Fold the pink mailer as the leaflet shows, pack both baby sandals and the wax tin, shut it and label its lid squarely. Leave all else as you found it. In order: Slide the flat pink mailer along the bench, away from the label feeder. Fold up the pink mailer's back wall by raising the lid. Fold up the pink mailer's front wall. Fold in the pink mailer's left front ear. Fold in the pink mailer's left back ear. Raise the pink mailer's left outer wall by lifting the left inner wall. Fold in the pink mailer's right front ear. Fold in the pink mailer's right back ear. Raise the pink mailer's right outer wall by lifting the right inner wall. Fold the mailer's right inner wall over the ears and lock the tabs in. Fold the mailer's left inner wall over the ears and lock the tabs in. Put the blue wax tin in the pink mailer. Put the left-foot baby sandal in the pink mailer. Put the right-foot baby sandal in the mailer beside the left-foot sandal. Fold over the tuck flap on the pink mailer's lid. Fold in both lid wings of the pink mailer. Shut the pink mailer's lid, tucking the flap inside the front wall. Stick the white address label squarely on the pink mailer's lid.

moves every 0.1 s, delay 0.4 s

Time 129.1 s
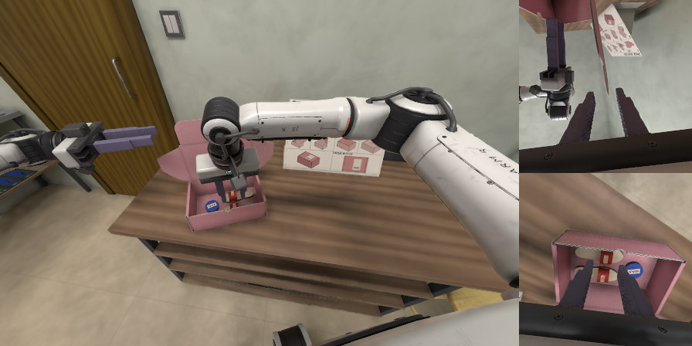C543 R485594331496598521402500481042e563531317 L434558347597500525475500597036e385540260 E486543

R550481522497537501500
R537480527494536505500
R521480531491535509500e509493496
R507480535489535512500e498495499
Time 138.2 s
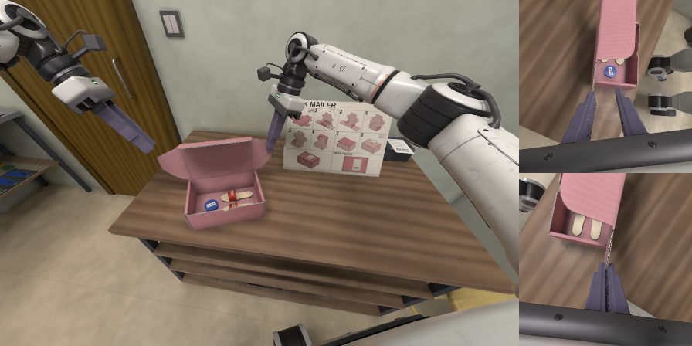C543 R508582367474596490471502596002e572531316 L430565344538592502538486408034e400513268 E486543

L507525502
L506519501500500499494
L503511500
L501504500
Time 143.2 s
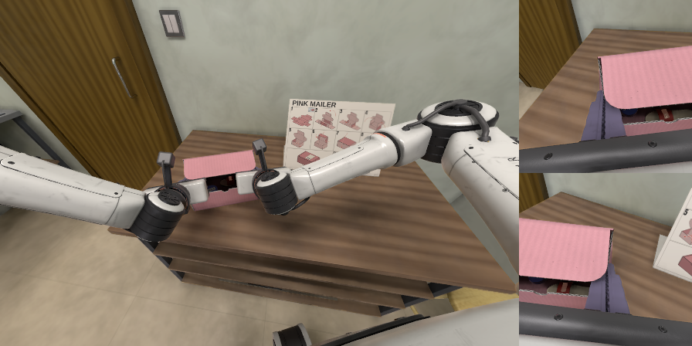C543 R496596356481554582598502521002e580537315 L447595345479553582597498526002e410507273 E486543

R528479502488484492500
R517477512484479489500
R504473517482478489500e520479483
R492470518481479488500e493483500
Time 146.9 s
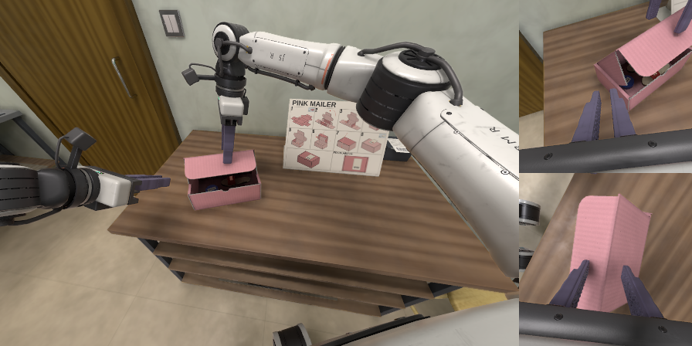C543 R476578353483598496476500597056e550521314 L435586335526566570593501464017e378506234 E486543

L497498505499511501500e490525500
L496498504499511501500e491526501
L496498504499511502500e494522503
L496498505499513502500e497519507
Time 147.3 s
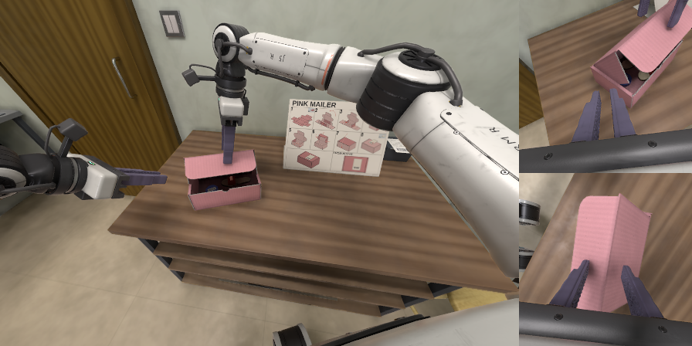C543 R476578353483598496476500597056e550521315 L433585337536568564586502449017e376510233 E486543

L492496509497521503500e501523518
L488494512496529504500
L488494511496531503500
L489493510497529503500
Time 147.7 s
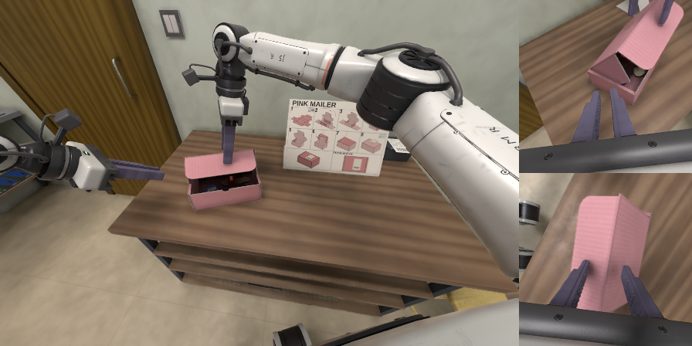C543 R477578353483598496476500597056e550521315 L431584339545570555576503435017e373520235 E486543

L490495508498522502500
L493497506499515502500
L495498503500508502500
hold
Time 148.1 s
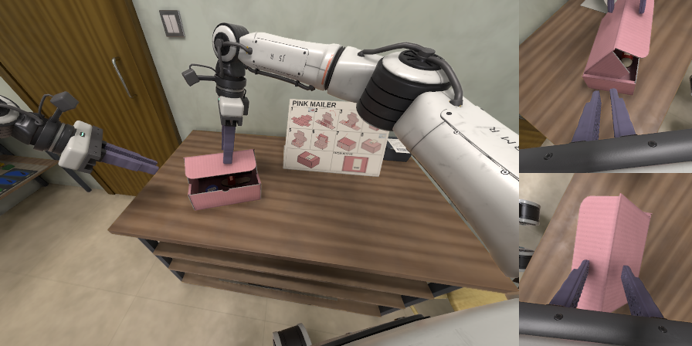C543 R477578353483598496476500597056e550521314 L426581344560575528543501409017e381526252 E486543

hold
hold
L500500501500500500500
R500501500500500500504
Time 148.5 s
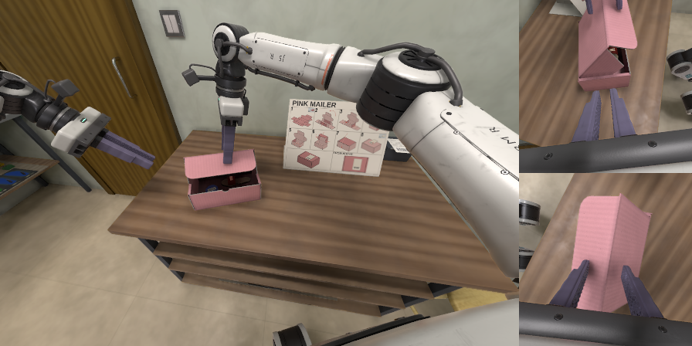C543 R476578353483598496476500597056e550521314 L424580346563576515523500403017e387527261 E486543

R501506498 L500501500
R501513496500500500495
R501516496502500500493
R501514497505500501500
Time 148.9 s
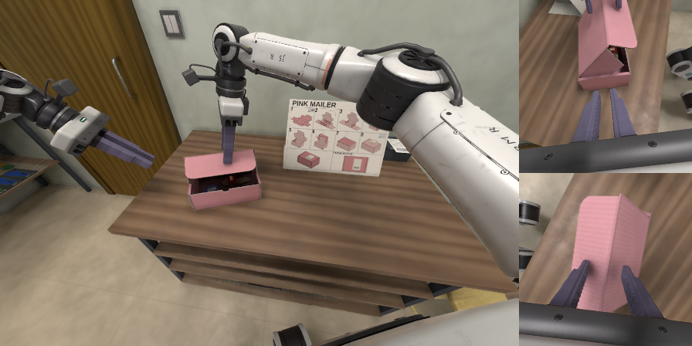C543 R476579353483598496476500597056e550521315 L424580346563577515524500403017e387527261 E486543

R501510500511500503500
R500507503517500504504
R499504504517500504500
R499502503513500504500
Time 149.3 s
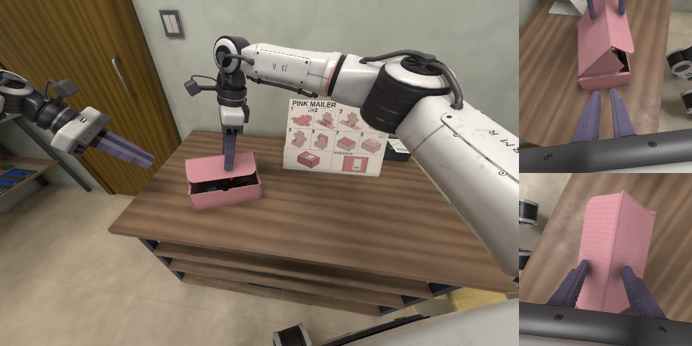C543 R477584351483598500476496597060e554523315 L424580346562577515524500403017e387527261 E486543

R500501501508500502504e509493498
R500500501
hold
R500501500499500500504
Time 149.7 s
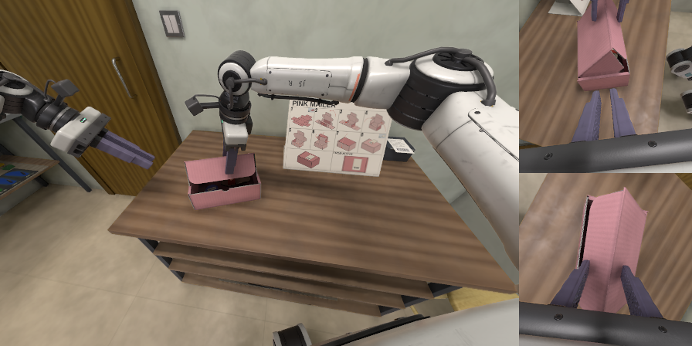C543 R477586352477595523477472593054e564521315 L424580346563577515524500403017e387527261 E486543

R500501500500499500504
R500501499500500500504
R500501499500500500504
R500501500499500500504
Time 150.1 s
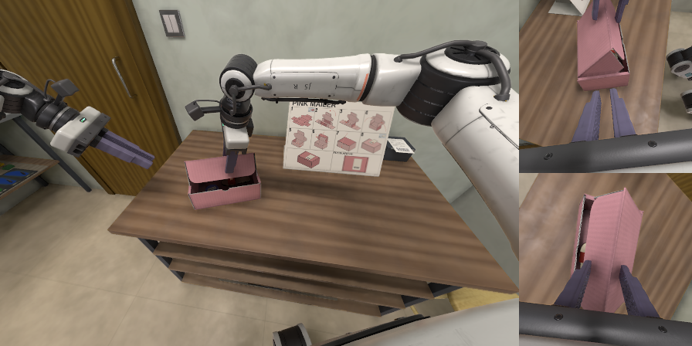C543 R477585353476594525478470593045e565519315 L424580346562577515524500403017e387527261 E486543

R500501500499500500504
R500502500500500500504
hold
R500502499499500500505
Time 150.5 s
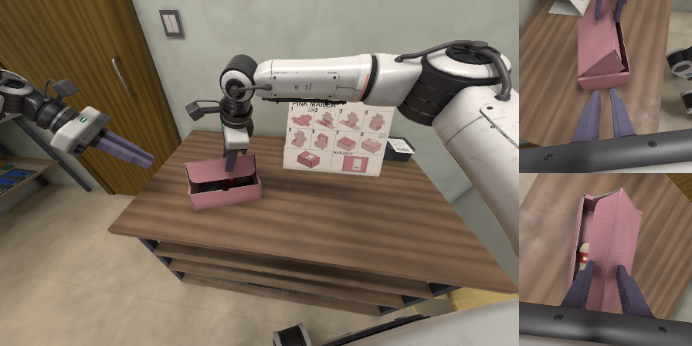C543 R477585353476594525478469593035e565520315 L424580346562577515524500403017e387527261 E486543

hold
hold
hold
R502505496505501501500
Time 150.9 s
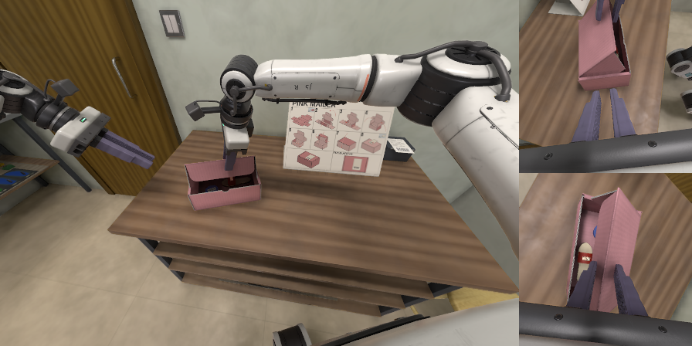C543 R477585353476594526478469592027e565520315 L424580346562577515524500403017e387527261 E486543

R503508492511502502500
R503510490513502503500
R502511490513501502500
R502513492511501502500
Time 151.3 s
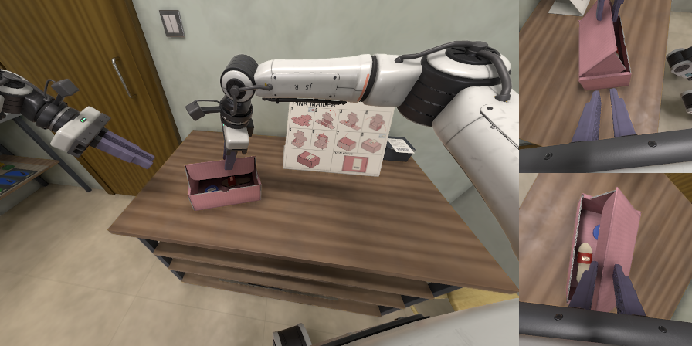C543 R477586352475592529478466591027e567519315 L424580346562577515524500403017e387527261 E486543

R502513493508500502523
R502512493498500500500
R502511493487500497538
R502509493476500494500
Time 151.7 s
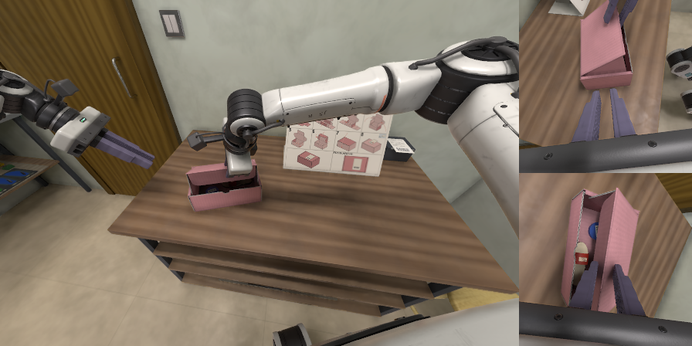C543 R478590348472583548482447583027e570519314 L424580346563577515524500403017e387527261 E486543

R502507492470500494500
R501508490471500495500
R501512489476500496500
R500515492484500497500
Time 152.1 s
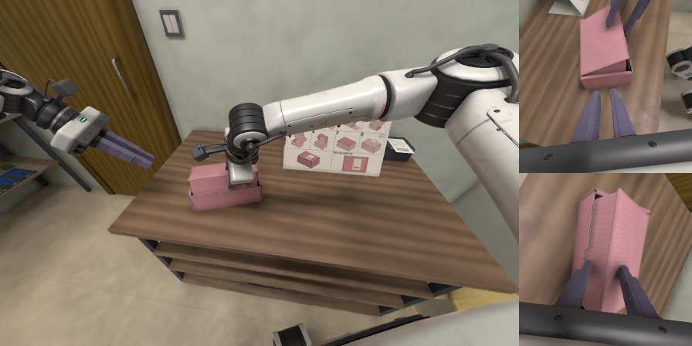C543 R479595345476591534481462590065e569521315 L424580346562577515524500403017e387527261 E486543

R500516496491500498500
R500510498
hold
hold
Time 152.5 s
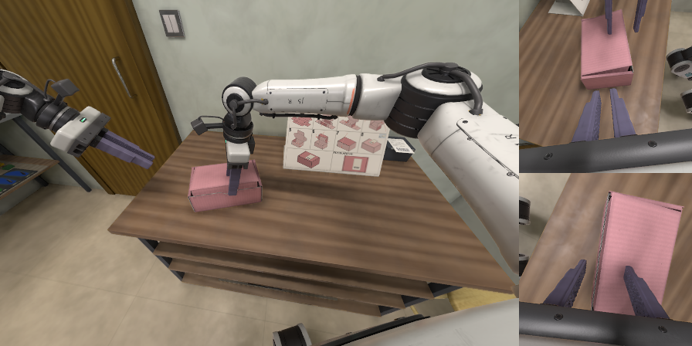C543 R479599341482598500479497598065e562527316 L424580346562577515524500403017e387527261 E486543

hold
R501488501
R502474501500500500467
R509462502502501500500
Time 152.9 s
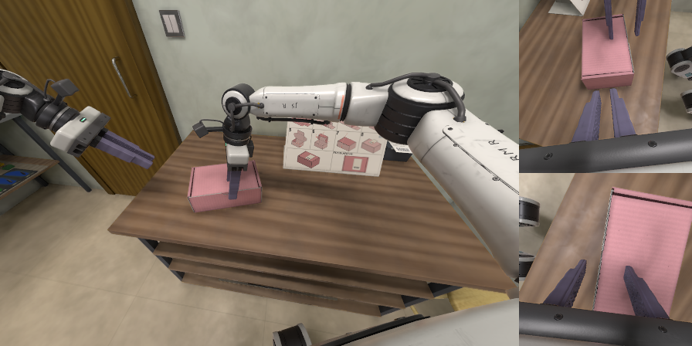C543 R479601341483598497479500598065e561528317 L424580346562577515524500403017e387527261 E486543

R521461504504501499500
R538475507507502499500
R552493510509504499500e550489490
R558502511510504499500
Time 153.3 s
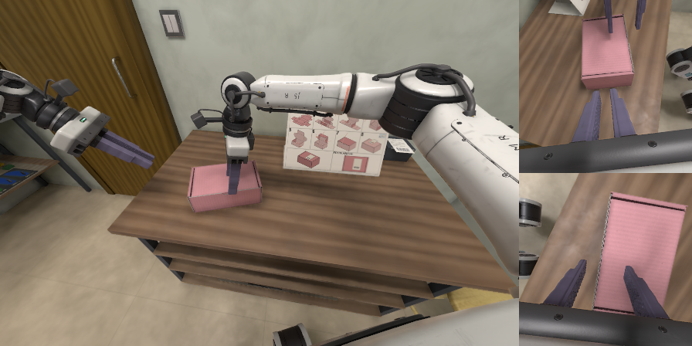C543 R481591341483599498480498598065e563524316 L424580346563577515524500403017e387527261 E486543

R558503511511504498500
R557503510511504498500
R558503510510504498500
R558503511510504498500
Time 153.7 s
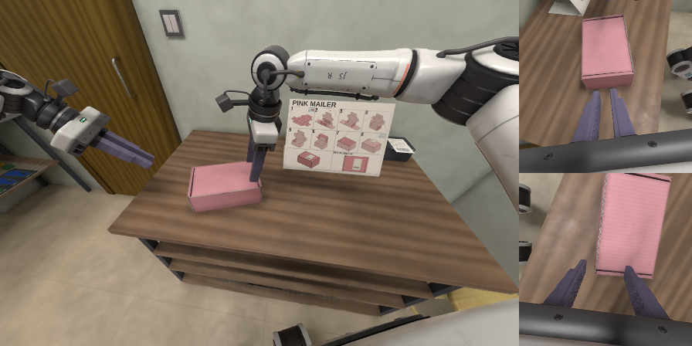C543 R502585346484598512484485598065e583518311 L424580346563577515524500403017e387527261 E486543

R558503511511504498500e544508470
R558502511511504498500e541510467
R558502511510504498500e539514464
R558502510510504498500e535517462
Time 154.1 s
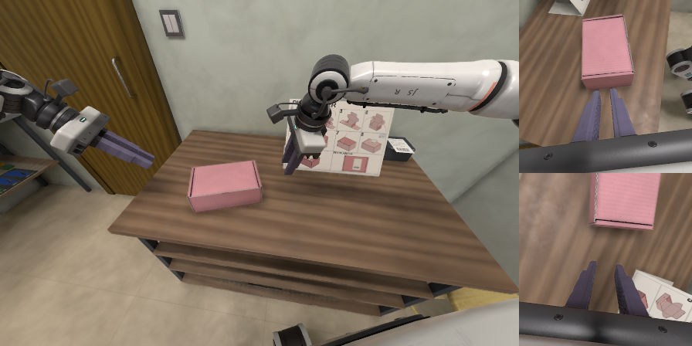C543 R528587350487595530490469594032e606521301 L424580346563577515524500403017e387527261 E486543

R558502510511505498500e532518459
R558501510511505498500
R557501510511504498500
R558502511511504499500
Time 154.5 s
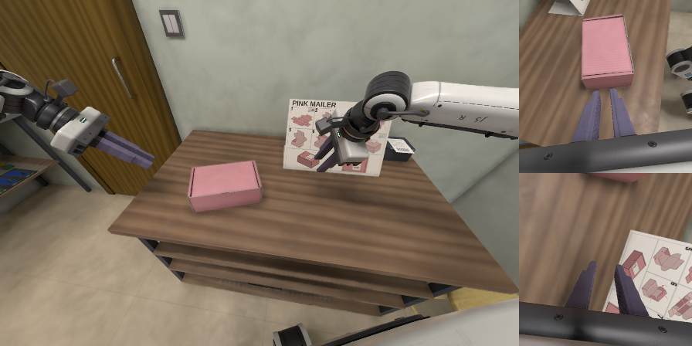C543 R554588355491588546495454588032e624528285 L424580346563577515524500403017e387527261 E486543

R558502510511504499500
R559501510511504498500 L500500500
R559501510511504498500
R558501510511505499500
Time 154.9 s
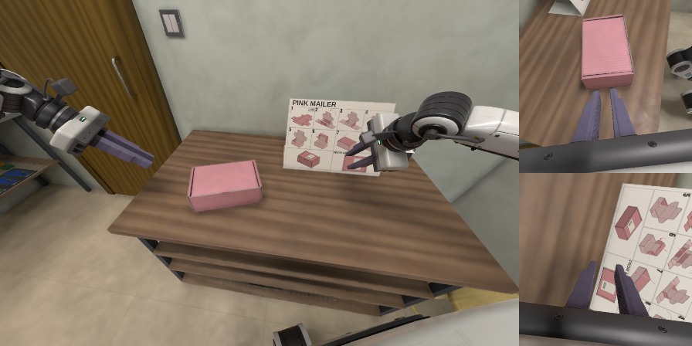C543 R580588360496579561499439579032e635537265 L424579346563577515524500403017e387527261 E486543

R558500510511505499500
R558500510511504498500e501511473
R558500509512504498500e499511480
R555501508511504499500e499507485
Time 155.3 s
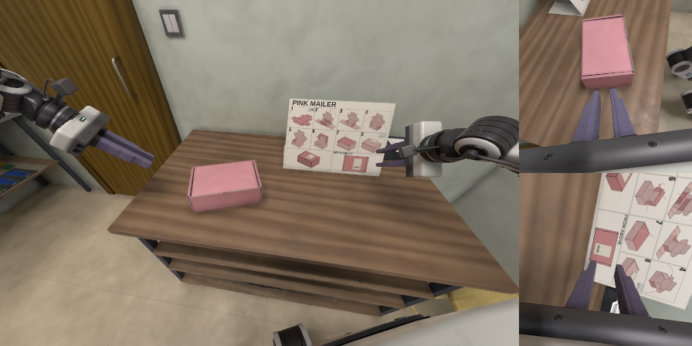C543 R606588365502568574503426568032e639543248 L424579346563577515524500403017e387527261 E486543

R550501507509504499500e499505492
R538500506507503499500e500501496
R525500504505502499500e500500498
R513499502
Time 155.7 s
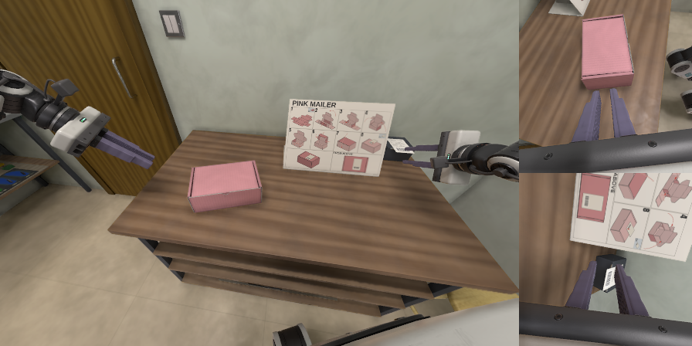C543 R632589369507554584505416554032e639547239 L424580346562577515524500403017e387527261 E486543

R504499501501501500500
R500500500
hold
R500502501
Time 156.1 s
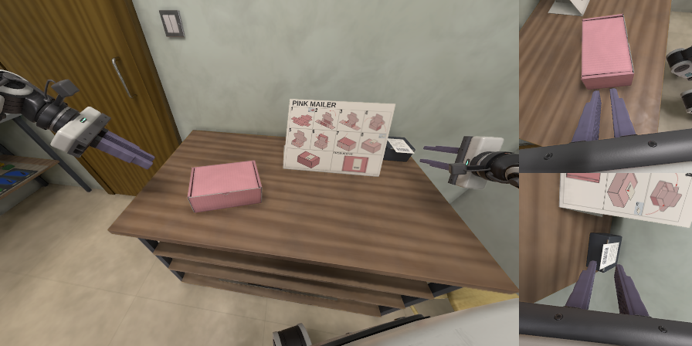C543 R644589371511547587506412547032e639548238 L424580346562577515524500403017e387527261 E486543

R503510510
R505519521
R508527530500501500500
R509531533
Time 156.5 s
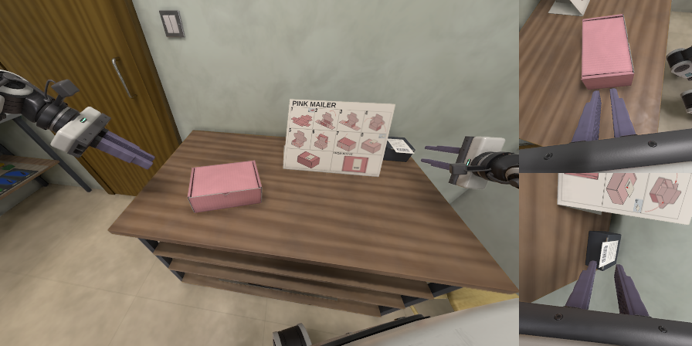C543 R644590371511547587506412547032e639548238 L424580346562577515524500403017e387527261 E486543

R508525529
R507514523
R505508518
R503505516e493496521 Le499500500
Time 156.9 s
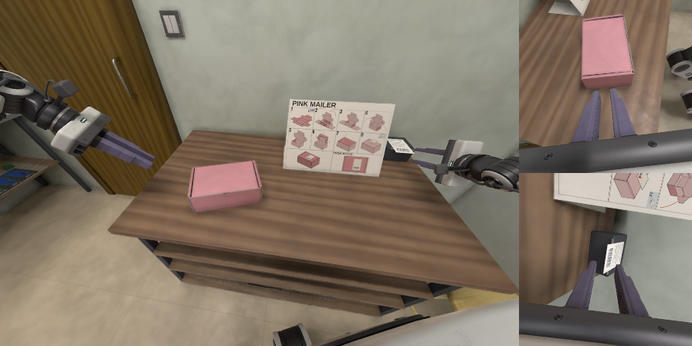C543 R647601383512547587506412547032e638544253 L424580346562577515524500403017e387527261 E486543

R501505514e493502516
R502503515e494503516 Le499501500
R502499518
R502501513500500500497
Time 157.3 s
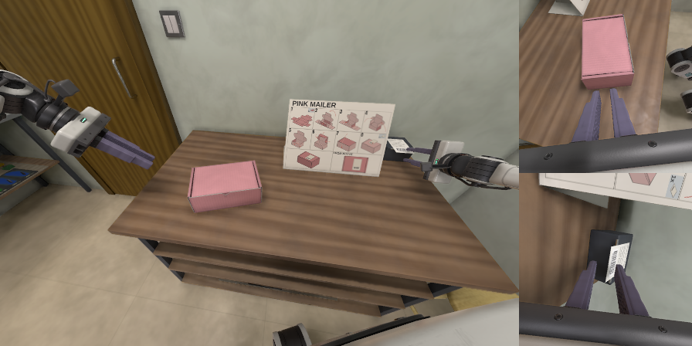C543 R649605392511547587506412547032e635539267 L424580346562577515524500403017e387527261 E486543

R501496506
R501494500
R500494500
R500496500500500500497
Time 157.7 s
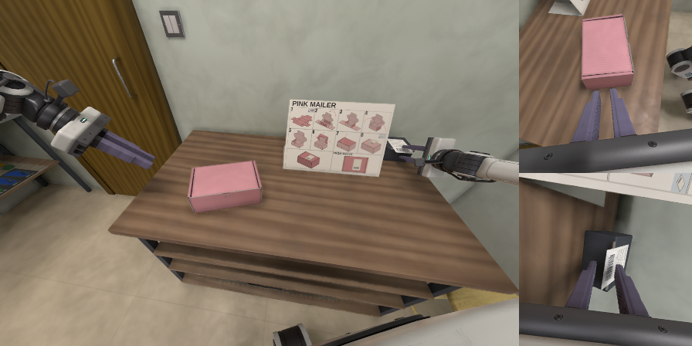C543 R650606399511547588507412547032e631540274 L424580346562577515524500403017e387528261 E486543

R500498500
R500499500500500500497
R500499500
R500500500500500499497
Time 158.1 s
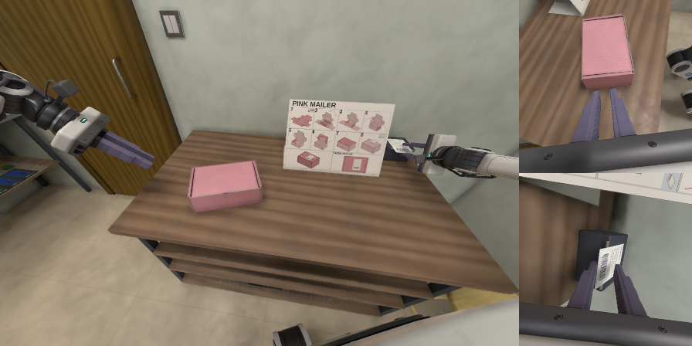C543 R650604399511547588507412546026e631538274 L424580346562577515524500403017e387528261 E486543

hold
R500500499500500500497
R500499500
R500500500500500500497
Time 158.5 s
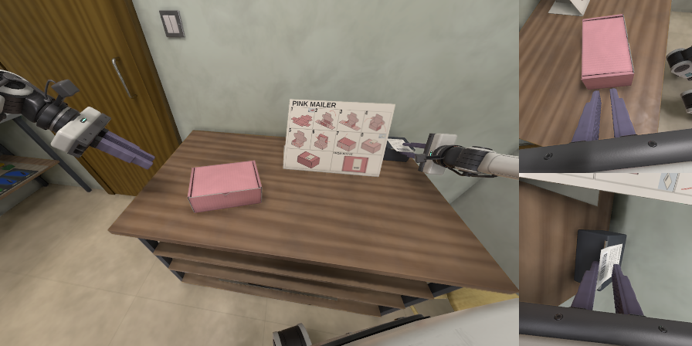C543 R650603399512547588506412546020e631538274 L424580346562577515524500403017e387528261 E486543

hold
R500500500500500500497
hold
R500500500500500500497
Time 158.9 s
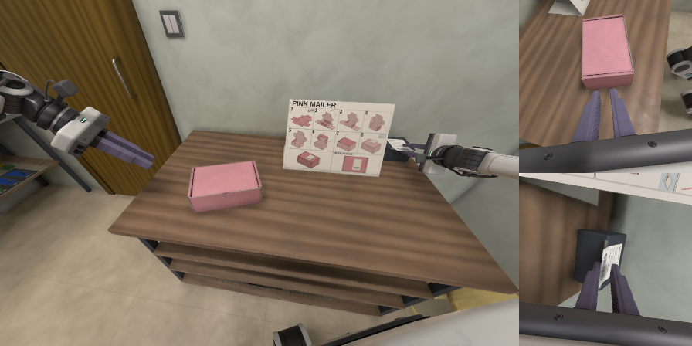C543 R650603399512547588506412546014e632538274 L424580346562577515524500403017e387528261 E486543

hold
R500500500500500500497
hold
hold
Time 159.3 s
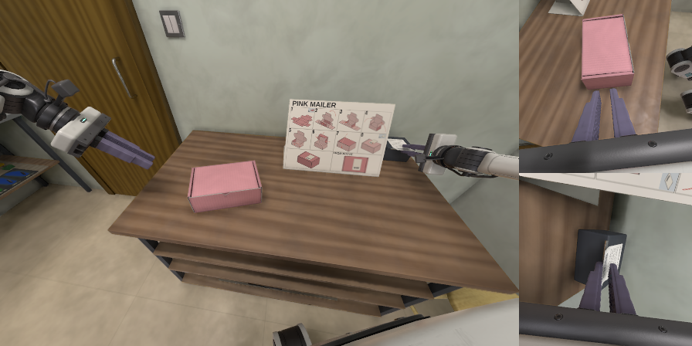C543 R650603399512547588506412546006e632538274 L424580346562577515524500403017e387528261 E486543

R499493495 L501500501500500500497
R499485491 L502501501
R499481486500501500500 L503501501
R498481483 L503501502
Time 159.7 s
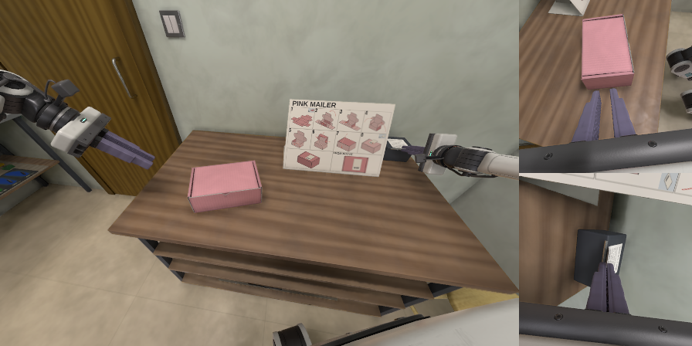C543 R650603399512547588506412546000e632538274 L424580346562577515524500403017e387528261 E486543

R495478476499499501500e513525459 L504500502
R493470467e510527452 L504500502500501500497
R489466460 L504501502
R479465461500499499500 L504502503500500501497
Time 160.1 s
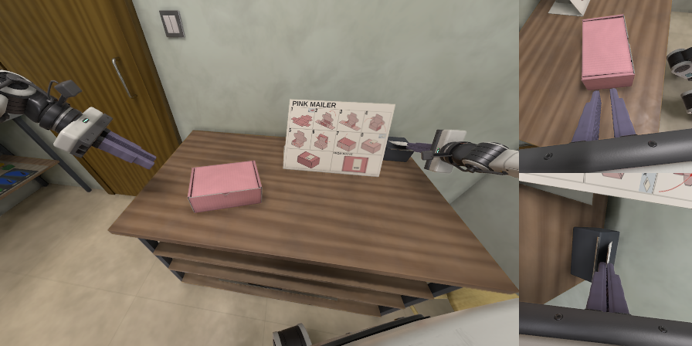C543 R650595393513547587507412546000e636539264 L425580347562577515523500403014e387528261 E486543

R465472469499498499500 L504502503500500501500
R452484481498497499500e499507487 L505501503500500500497
R444493490498496500500e499503501 L506502504500500500500
R440496494498496500500e500498509 L506502504
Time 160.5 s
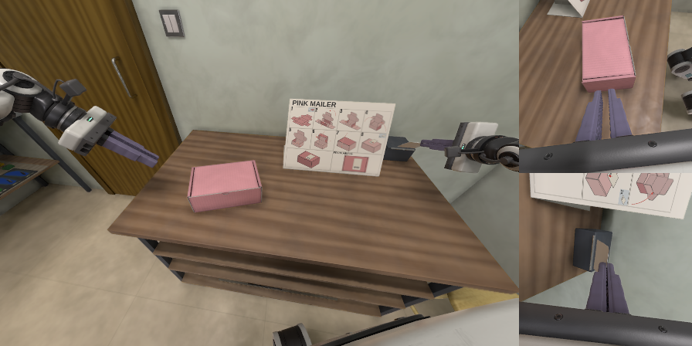C543 R643581377511547587507412547000e638550243 L426580348562577514523500403005e389528263 E486543

R439498495497496500500e501492516 L506502504500501501500
R439498496497496500500e501487522 L506502504
R439499496497496500500e500486526 L507502504
R439498496498496500500 L507502505
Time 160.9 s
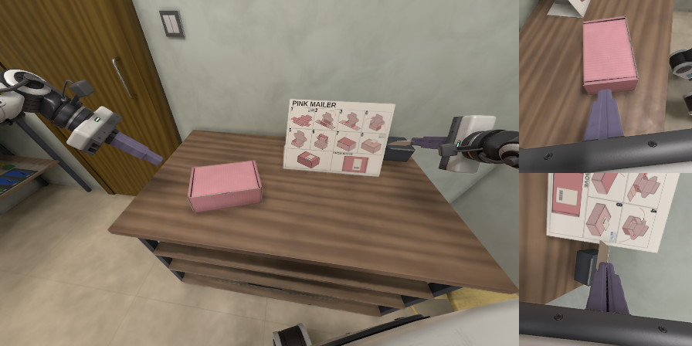C543 R620577371507550586504413550000e638552241 L429581349562577514522500403000e390528264 E486543

R440497496498496500500 L508502505500501500500
R440499495497496500500 L508503504
R440498495497496500500 L507502504500501501500
R439498495497496501500 L506501504
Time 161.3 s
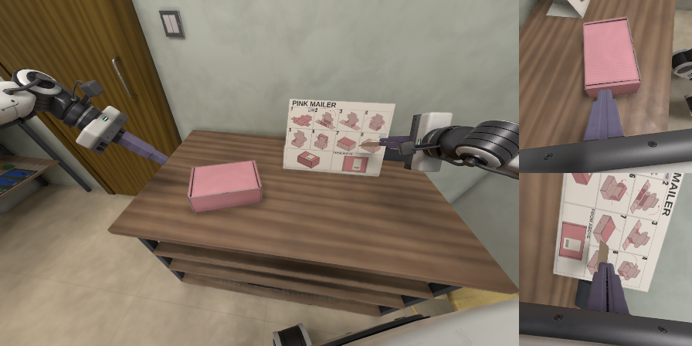C543 R593576369503553585501415553000e638545253 L432582351562578514522500402000e392528267 E486543

R440498495497496501500 L506501504
R440498495497496500500 L506502504
R439498495498496500500 L506502503500501500500
R439498496498496500500 L505502503
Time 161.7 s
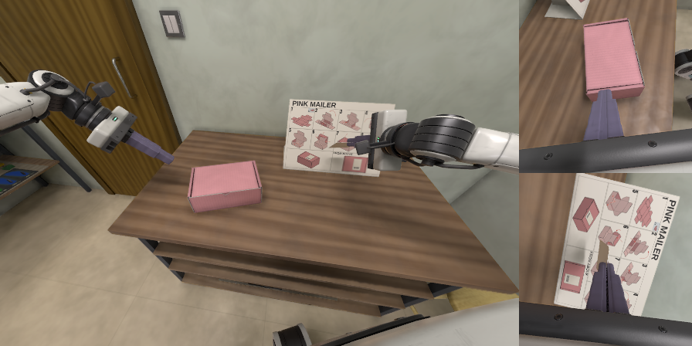C543 R566575366498557582498418556000e632532273 L435583353561578513520500402000e395529269 E486543

R440498495497495500500 L504501503
R440498495497495500500e452482533 L505501503
R440497495498496501500e449481528 L504501502500500501500
R439497495498496501500 L503501502
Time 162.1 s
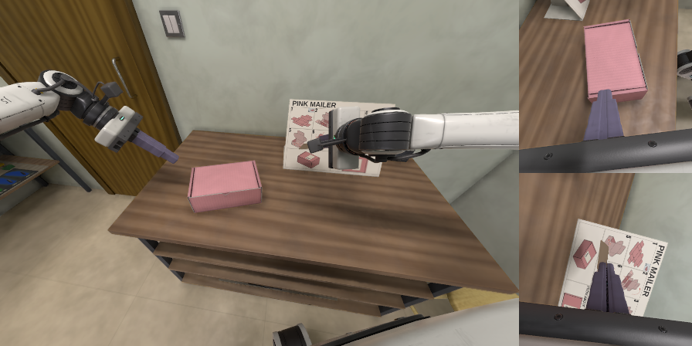C543 R539574364494559580494420559000e615521293 L438584354561578512519500402000e397529271 E486543

R440499494498496500500 L503501502500501500500
R440503493498497500500 L503501502
R442506493499497500500 L503501502
R447510492e448501509 L502501502
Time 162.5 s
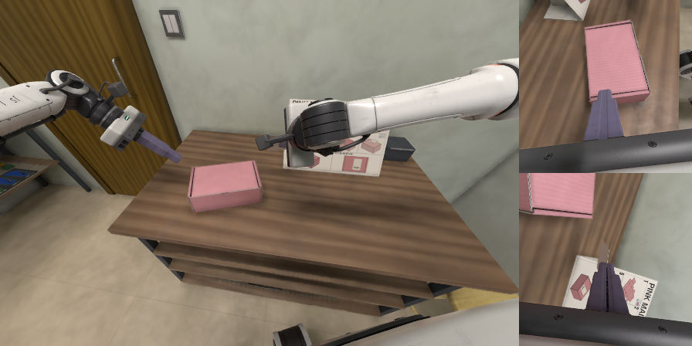C543 R512572361489563577491422562000e592513306 L440584356560579512519500402000e399529272 E486543

R457511493 L502501501
R468509495 L502500501
R481505497 L502500501
R493502498
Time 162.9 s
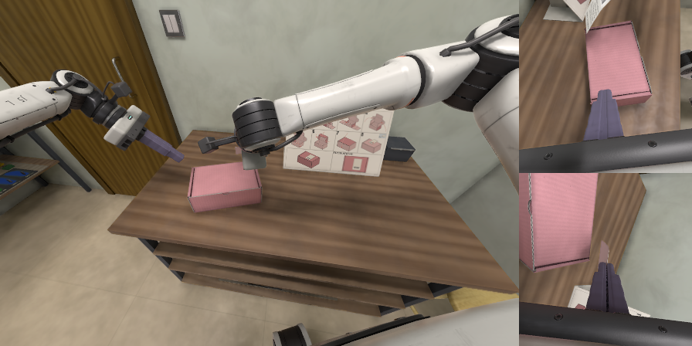C543 R486575358487564575488423563000e568513313 L441585356561579511518500402000e401530274 E486543

hold
hold
hold
hold
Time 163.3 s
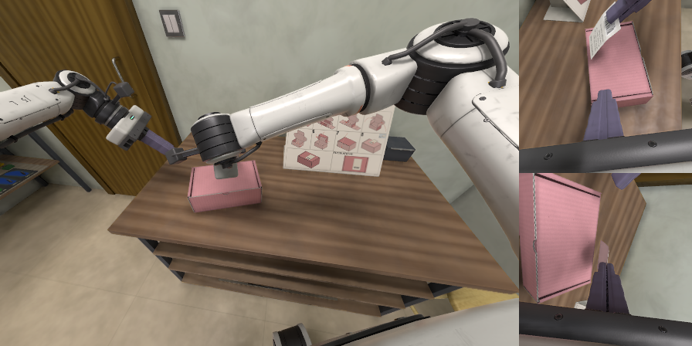C543 R477578356487564576488423563000e558514313 L441585357561579511518500402000e401530274 E486543

hold
R500499501
hold
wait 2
R500511496
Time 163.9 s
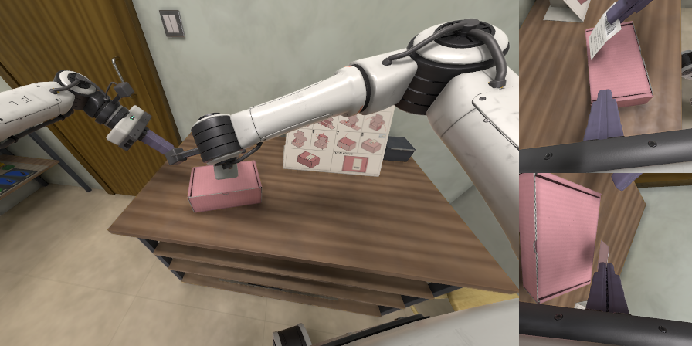C543 R477578356486564576488423563000e558514313 L441585357561579511518500402000e401530274 E486543

R501521493 L502500500
R501523491500499500500 L513503502500498500500
R502520490 L526506505500496500500e502496501
R502518490 L539510508500493501500
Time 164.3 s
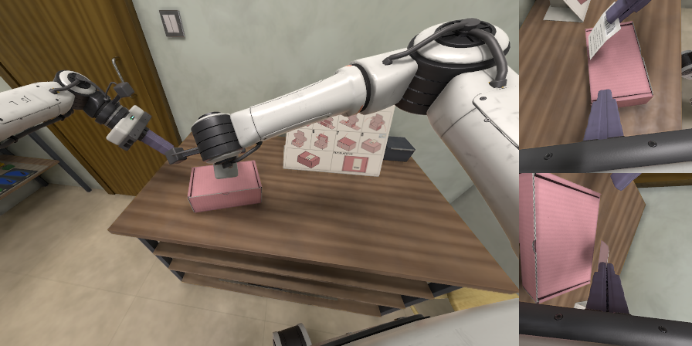C543 R477580356486564576488423563000e558515314 L441585357561579511518500402000e401530274 E486543

R502518490 L548512510500492500500
R502517491 L548512510500492500500
R501517493 L542511509500493500500
R501515495 L531510506500495500500
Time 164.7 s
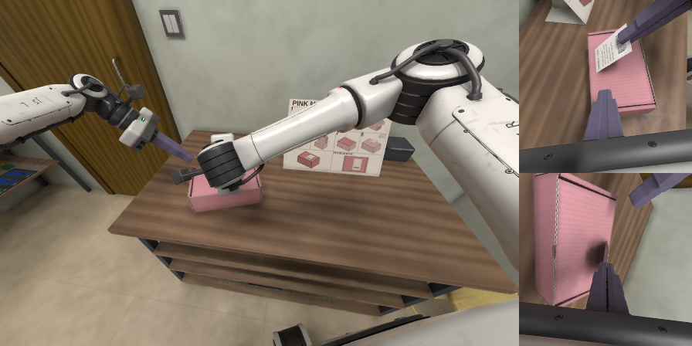C543 R478589351485564575488423563000e556520315 L452587359559579515524500403000e402529275 E486543

R501513495 L518512503500496500500
R500508497 L509513502
L503514501
L500515501
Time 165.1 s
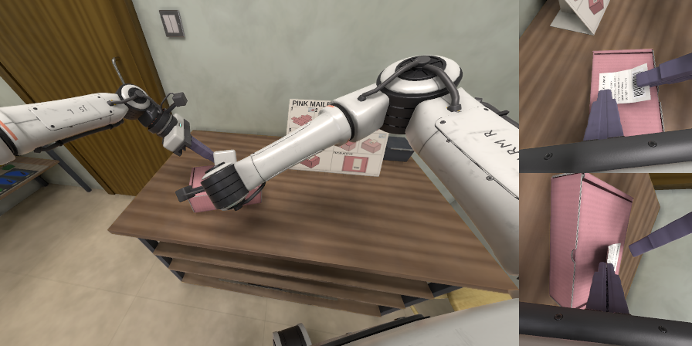C543 R478596348486564575488423563000e555524316 L470593363557579520534500406000e408529278 E486543

L500514500
L500508499
hold
L500504499
